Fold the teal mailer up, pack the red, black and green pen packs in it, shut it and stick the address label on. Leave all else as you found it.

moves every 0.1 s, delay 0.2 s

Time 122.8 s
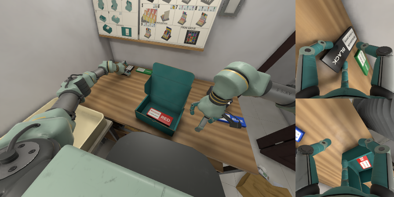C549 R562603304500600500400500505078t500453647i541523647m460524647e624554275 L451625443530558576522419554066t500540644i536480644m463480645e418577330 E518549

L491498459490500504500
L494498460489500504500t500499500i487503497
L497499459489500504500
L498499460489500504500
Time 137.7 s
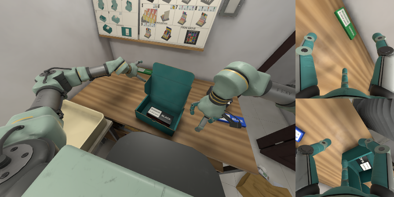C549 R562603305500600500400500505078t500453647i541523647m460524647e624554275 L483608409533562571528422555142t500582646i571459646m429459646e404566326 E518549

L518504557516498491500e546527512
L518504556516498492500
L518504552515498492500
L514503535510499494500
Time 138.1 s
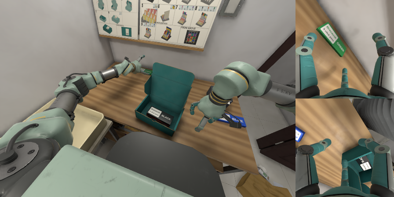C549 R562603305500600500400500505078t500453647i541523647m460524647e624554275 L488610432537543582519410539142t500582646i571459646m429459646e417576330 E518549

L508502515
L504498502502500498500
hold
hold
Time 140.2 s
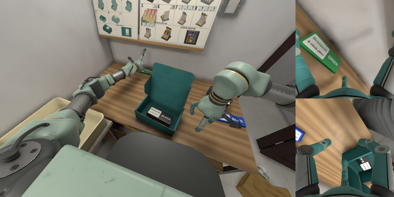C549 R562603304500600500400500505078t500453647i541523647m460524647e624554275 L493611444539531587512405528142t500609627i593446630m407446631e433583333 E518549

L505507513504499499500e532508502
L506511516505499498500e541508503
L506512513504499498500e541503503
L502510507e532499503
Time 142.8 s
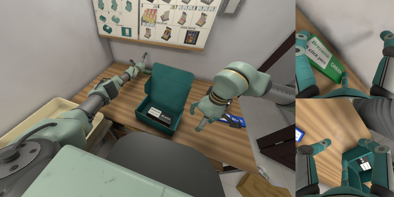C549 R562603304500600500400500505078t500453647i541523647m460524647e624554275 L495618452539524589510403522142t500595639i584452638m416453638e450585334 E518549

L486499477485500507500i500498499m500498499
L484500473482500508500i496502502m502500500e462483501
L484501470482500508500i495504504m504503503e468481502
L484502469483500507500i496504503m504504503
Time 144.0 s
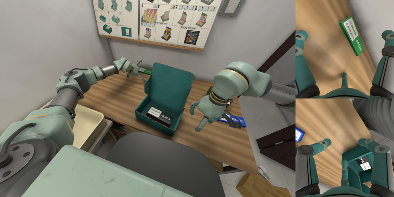C549 R562603304500600500400500505078t500453647i541523647m460524647e624554275 L479622426528570565528429564142t500597638i583452637m416452637e419571332 E518549

L483503471487500506500
L483503471488500505500
L486501477490500504500t500508492i509495494m492495494
L492499486t500512489i513493491m488493491
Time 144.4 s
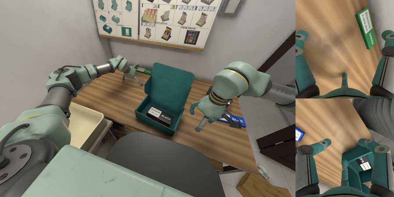C549 R562603304500600500400500505078t500453647i541523647m460524647e624554275 L472624415523581553533442575142t500597638i583452637m416452637e413567331 E518549

Li511494492
L501498498t500506495
L500490497497500501500
L498476493493500503500
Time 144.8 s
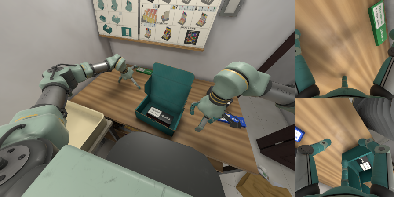C549 R562603305500600500400500505078t500453647i541523647m460524647e624554275 L469625409520586546534450579142t500607628i594446630m407446630e410564330 E518549

L496472489488500506500
L494482484484500508500
L493494482481500509500
L492500481480500509500
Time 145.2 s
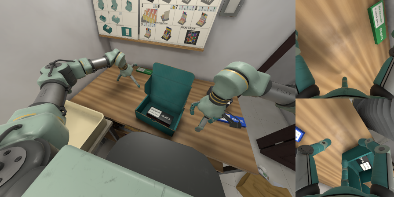C549 R562603304500600500400500505078t500453647i541523647m460524647e624554275 L468619407517590539536457583142t500608627i595445629m405445629e411559331 E518549

L493500481480500509500
L493501481480500509500
L494500484483500507500
hold
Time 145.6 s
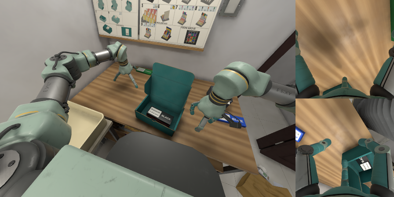C549 R562603305500600500400500505078t500453647i541523647m460524647e624554275 L465619400506599515539484590142t500608627i595445629m405445629e419554334 E518549

L499498496497500502500
L500498498
hold
hold
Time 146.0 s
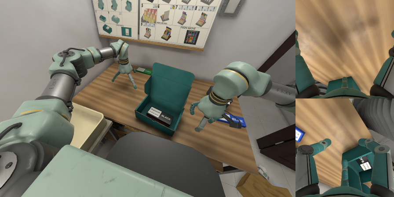C549 R562603304500600500400500505078t500453647i541523647m460524647e624554275 L463619396500600500540500592142t500608627i595445629m405445629e424552336 E518549

L506497509507500497500
L512496519514500494500
L516494525519500491500
L517494525520500491500
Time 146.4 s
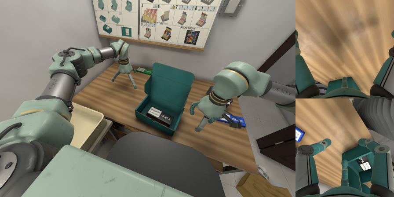C549 R562603304500600500400500505078t500453647i541523647m460524647e624554275 L463619397501600502540498592142t500608627i595445629m405445629e424552336 E518549

L517494526520500491500
L517495526519500491500
L517495526519500491500
L516495526520500491500
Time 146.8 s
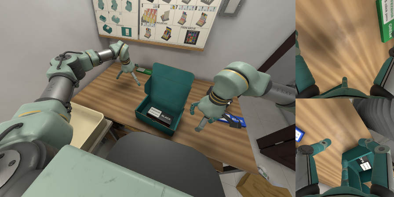C549 R562603304500600500400500505078t500453647i541523647m460524647e624554275 L470617408511596527538471588142t500608627i595445629m405445629e421555335 E518549

L516495526520500491500
L516494526520500491500
L517495526520500491500
L517495526520500492500
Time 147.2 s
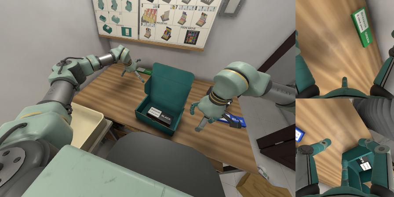C549 R562603304500600500400500505078t500453647i541523647m460524647e624554275 L476616419522584549534446577142t500608627i595445629m405445629e420561334 E518549

L517496526520500492500
L518495527520500491500
L518496527520500491500
L517495527520500491500
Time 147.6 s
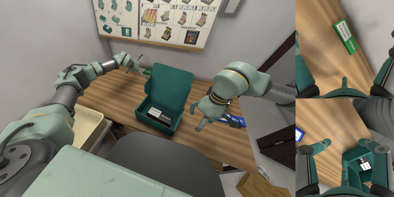C549 R562603304500600500400500505078t500453647i541523647m460524647e624554275 L483614430530567568527425561142t500608627i595445629m405445629e422568334 E518549

L517496527520500491500
L517498527520500491500
L516505525517500493500
L513512522513500495500
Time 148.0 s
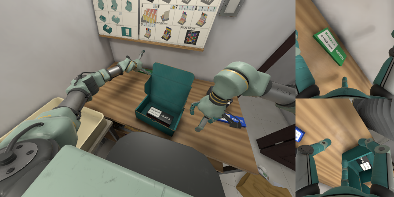C549 R562603304500600500400500505078t500453647i541523647m460524647e624554275 L489612441536543582517410540142t500608627i595445629m405445629e429578334 E518549

L508515515508500497500
L504513506
L500506500502499499500
hold
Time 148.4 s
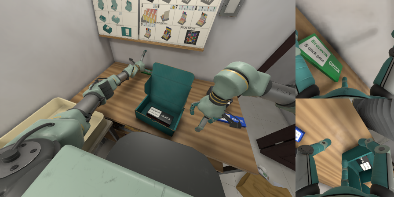C549 R562603304500600500400500505078t500453647i541523647m460524647e624554275 L494616451539526588510403524142t500608627i595445629m405445629e446584334 E518549

hold
hold
Lt500497503i497501502m503502502
Lt500488510i489506508m511506508
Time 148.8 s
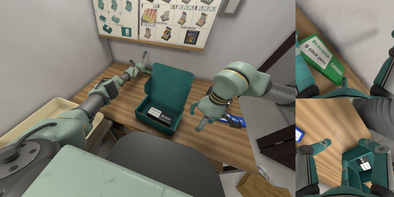C549 R562603304500600500400500505078t500453647i541523647m460524647e624554275 L494618452539524589509403522142t500608627i595446629m405445629e450584334 E518549

Lt500487511i488506509m511507509
L500498496t500487510i489506508m511506508
Lt500489508i491505506m509505506
Lt500489507i489506508m512506508
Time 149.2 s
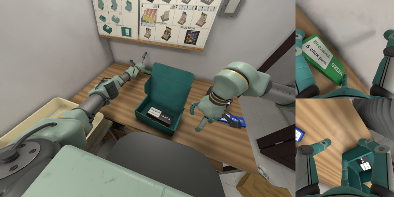C549 R562603304500600500400500505078t500453647i541523647m460524647e624554275 L494618452539524589510403522142t500597637i586451636m414451636e450584334 E518549

Lt500489506i488506508m512506508
Lt500493504i488505508m501499500
Lt500501499i493501502m506501502
Lt500498500i488503504m512504505
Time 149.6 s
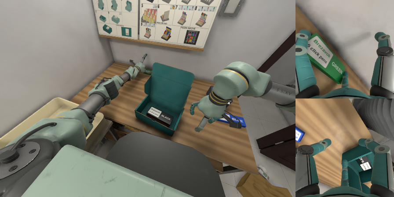C549 R562603304500600500400500505078t500453647i541523647m460524647e624554275 L494618452539524589510403522142t500584645i581457641m419456641e450584334 E518549

Lt500493502i484506506m519508509
Lt500491503i483506507m520508509
Lt500491504i485505506m517507507
Lm514504505
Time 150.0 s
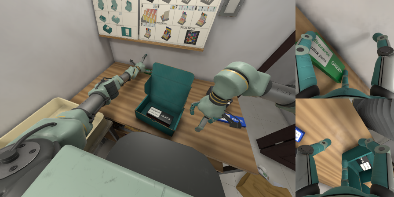C549 R562603305500600500400500505078t500453647i541523647m460523647e624554275 L494618452539524589510403522142t500580646i573462645m427461645e451584335 E518549

hold
Lt500508498i499496501m501496501
Lt500509497i499495500
Lm501495500
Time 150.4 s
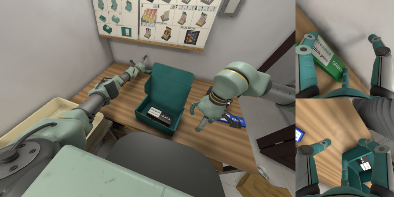C549 R562603304500600500400500505078t500453647i541523647m460524647e624554275 L494618452539524589509403522140t500573649i572464646m428463646e450584334 E518549

Li499494500m501495500
Li498494500m502494500
Li498494500m502494499
Li498494499
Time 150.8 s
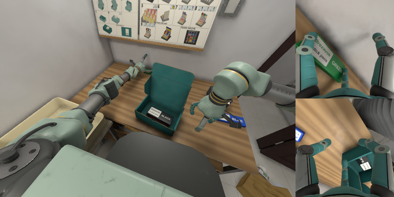C549 R562603304500600500400500505078t500453647i541523647m460524647e624554275 L494618452539524589509403522142t500582647i572461647m428461647e450584335 E518549

Li497494499
L500502495
L500504495
Li496495500m503495500
L499504495
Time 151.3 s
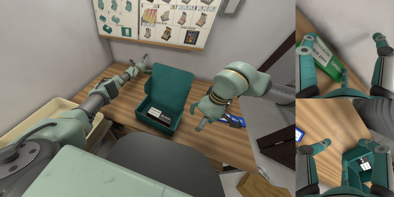C549 R562603305500600500400500505078t500453647i541523647m460524647e624554275 L494617452539524589509403522142t500582646i573459646m428459646e451584335 E518549

L498506490
L496505484
L492504479i494493501
L489503477m503493499
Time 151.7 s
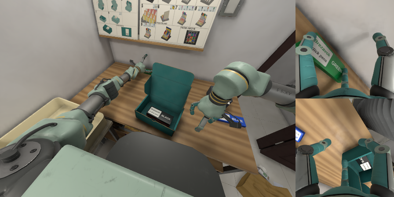C549 R562603305500600500400500505078t500453647i541523647m460524647e624554275 L495618451539523589509403521142t500582646i573461646m429461647e450585334 E518549

L488503477i494492501m503493499e478529483
L488504477i494492500e482527482
L490504480m505493500e487522485
L493505486e493513491
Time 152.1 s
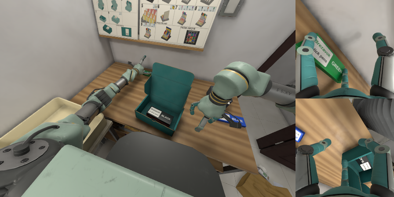C549 R562603305500600500400500505078t500453647i541523647m460524647e624554275 L492617444539523589509403521142t500582646i572460647m427459646e440596328 E518549

Lm506496501
L497505497i495495500
Lm508496502
hold
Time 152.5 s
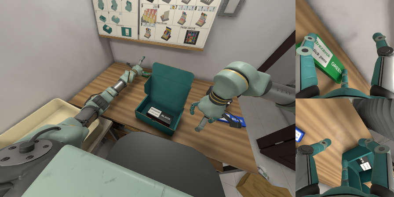C549 R562603305500600500400500505078t500453647i541523647m460524647e624554275 L490617440539523589509403521142t500582646i570458647m426458645e436602324 E518549

Lm509496502
Lm509496502
Lm510497502
hold
Lm510497502
Lm511497503
hold
Li495495501m511497503
Lm512497503
L499505500496500502500m512497503
L500504503489500505500i494495501
L500504504483499508500m512497503
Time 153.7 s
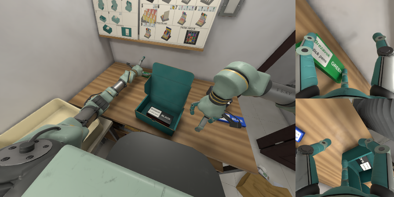C549 R562603305500600500400500505078t500453647i541523647m460524647e624554275 L490617440539523589509403522142t500582646i572459646m428458646e435602324 E518549

L499505503480499510500i493495501
L498505499479500510500
L496505494479500510500i492495501
L493506489478500510500
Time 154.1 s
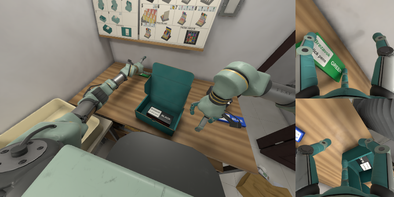C549 R562603305500600500400500505078t500453647i541523647m460524647e624554275 L491618442536544582518410540142t500582646i573459646m429460647e436592330 E518549

L491506483478499510500m511495502
L489506476479500509500i490495502
L486506470482500508500
L484506467484500508500i489496502m510494501
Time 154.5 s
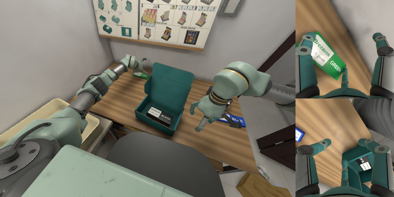C549 R562603305500600500400500505078t500453647i541523647m460524647e624554275 L489619438529567568527426562142t500582646i574458645m430461647e438581335 E518549

L484506465485500507500i488497503
L484506465487500506500
L484505465489500505500i488499504m510494502
L484505465491500504500i487500504
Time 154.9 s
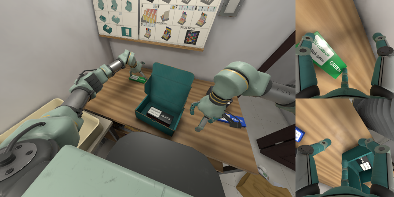C549 R562603305500600500400500505078t500453647i541523647m460524647e624554275 L484621426523582553533442575142t500582646i573456645m429459647e432575335 E518549

L484505465492500504500
L484505465492500504500i488501504
L484505465493500503500
L486500468492500504500i488501503
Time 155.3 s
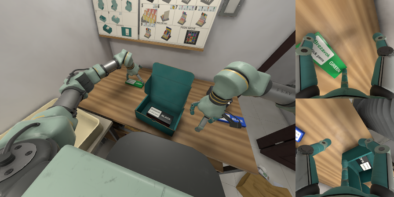C549 R562603305500600500400500505078t500453647i541523647m460524647e624554275 L478622414519588544535452580142t500582646i572457646m428457646e423573333 E518549

L490489475491501504500i488501504m512497503
L493484481488501506500i488501503m512499503
L494486484486501507500i488502504m513501503
L494495482484501508500i487503504
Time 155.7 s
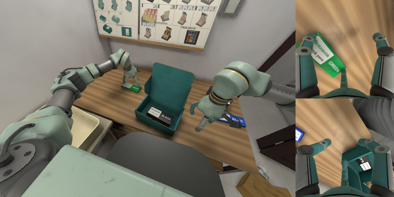C549 R562603305500600500400500505078t500453647i541523647m460524647e624554275 L474620403515593534538463585142t500582646i572457646m428454645e416571331 E518549

L494500480484502508500i487503504m513503504
L494501480484502508500i487504504m513504504
L493502480483501507500m514505505
L494501484486501506500i487504504m514506505
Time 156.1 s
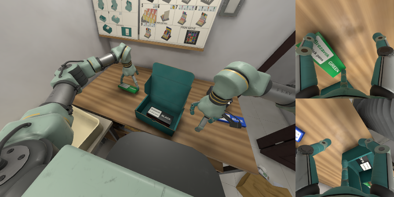C549 R562603304500600500400500505078t500453647i541523647m460524647e624554275 L471619396506599515542484589142t500582646i572457646m428454645e420564334 E518549

L497499490492501504500m514507505
L499498495497500502500m514507505
L500498498
Li486503504m514505505
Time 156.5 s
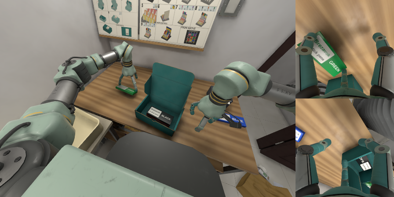C549 R562603304500600500400500505078t500453647i541523647m460524647e624554275 L469620391499600500544501590142t500582646i572459646m428457646e424561336 E518549

hold
Lm515504505
Li486502504
L500498499
L499498499
Lm515502504
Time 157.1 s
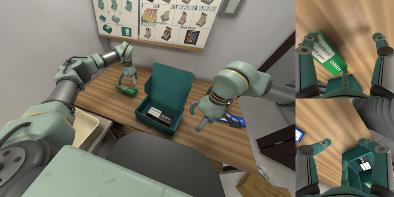C549 R562603304500600500400500505078t500453647i541523647m460524647e624554275 L469620391499600499543501590142t500582646i572459646m428460647e425560336 E518549

Lm516502504
Lm516501504
hold
Li485502504
Lm516501504
hold
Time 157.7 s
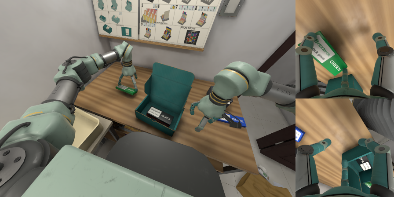C549 R562603304500600500400500505078t500453647i541523647m460524647e624554275 L468620391499600499543501590142t500582646i572459646m429460647e424560336 E518549

Li484502505m516501504
hold
Lm516501504
Li483502505
hold
Lm515501504
hold
Li482502505
hold
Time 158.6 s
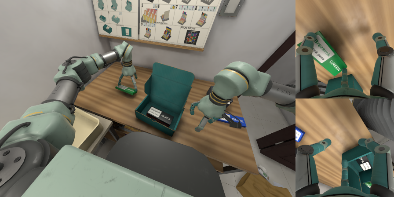C549 R562603304500600500400500505078t500453647i541523647m460524647e624554275 L468620391499600499543501590142t500582646i572459646m429459647e424560336 E518549

hold
Li482503504
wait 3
Lm517502505
hold
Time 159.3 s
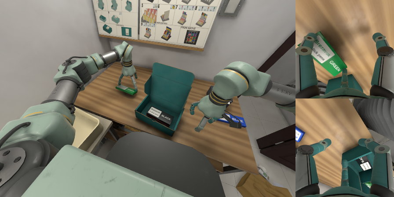C549 R562603304500600500400500505078t500453647i541523647m460524647e624554275 L468620391499600499543501590142t500582646i571459646m428458646e424560336 E518549

Li483503505
Li483503505m518503505
hold
Lm518503505
hold
Lm519504505
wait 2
Li482504505
hold
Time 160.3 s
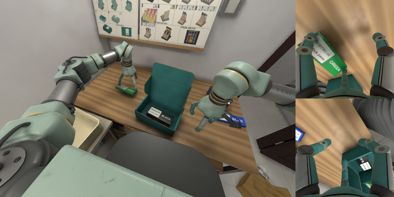C549 R562603304500600500400500505078t500453647i541523647m460524647e624554275 L468620391499600499543501590142t500582646i572459646m428459646e424560336 E518549

L502498503504500498500
L505497511510499495500
L507497518516499492500
L508497520519499491500m519504504
L508498521520498491500i481503505
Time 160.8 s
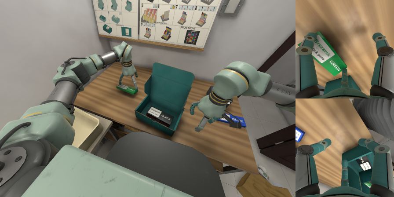C549 R562603304500600500400500505078t500453647i541523647m460524647e624554275 L470620394503600507542492590142t500582646i572459646m429459646e423561335 E518549

L509499521520498491500
L507502517516499493500m519503505e495522494
L504507508509500496500e499518496
L502509502i480503505
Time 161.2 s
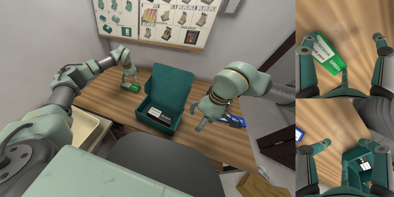C549 R562603304500600500400500505078t500453647i541523647m460524647e624554275 L473619403514594532538465586142t500582646i572459646m429459646e418567333 E518549

hold
L500501499t500508496i488498502m511499502
Lt500516490i499493496m501493496
Lt500524483i511486489m488486489
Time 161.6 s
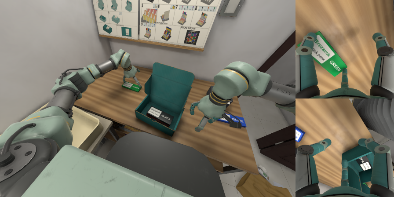C549 R562603305500600500400500505078t500453647i541523647m460524647e624554275 L474622405516592536537461584142t500582646i572459646m429459646e417572331 E518549

Lt500521484i518484485m482484485
Lt500512489i521488485m479486484
Li516496490m484495489
Li509501495m491501495
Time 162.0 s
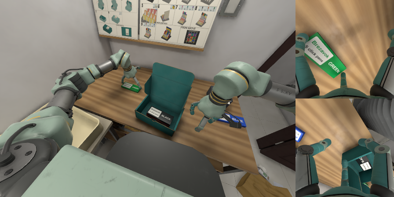C549 R562603304500600500400500505078t500453647i541523647m460524647e624554275 L474623404516592536537461584142t500607630i583445636m417445635e417572331 E518549

hold
hold
Lm498500499
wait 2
L497492490494500502500
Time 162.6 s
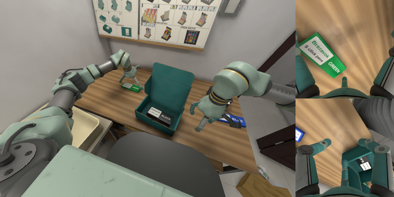C549 R562603304500600500400500505078t500453647i541523647m460524647e624554275 L474623404516592536537461584142t500608627i595445629m405445629e417572331 E518549

L493486482488500505500
L490486475483500508500
L490491473481500509500
L490496472480500509500
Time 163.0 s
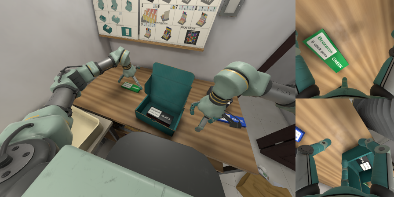C549 R562603304500600500400500505078t500453647i541523647m460524647e624554275 L472620400512595527539470587142t500608627i595445629m404444628e417569332 E518549

L490497473481500508500
L493497481487500505500
hold
hold
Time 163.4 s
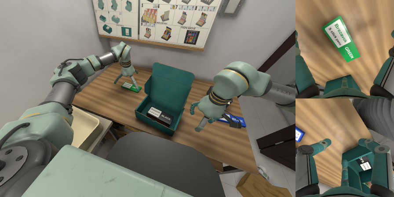C549 R562603304500600500400500505078t500453647i541523647m460524647e624554275 L468619390501600503540497591142t500608627i595445629m404445628e420562334 E518549

hold
L500499499
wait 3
L500500499
hold
hold
